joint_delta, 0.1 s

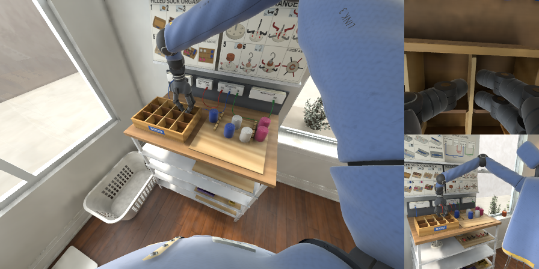R joints 119 1 -125 87 -62 32 -75, 791 100 65, -4 -7 -100, -38 -92 8, 9, tips 0 -16 176, 15 15 178, -15 15 178. Torso joints 572. Camera 137 -2 547, 68 0 -73, 0 -100 0

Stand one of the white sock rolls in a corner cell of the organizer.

R500501500501500500500503t500498500i500501500m500501500
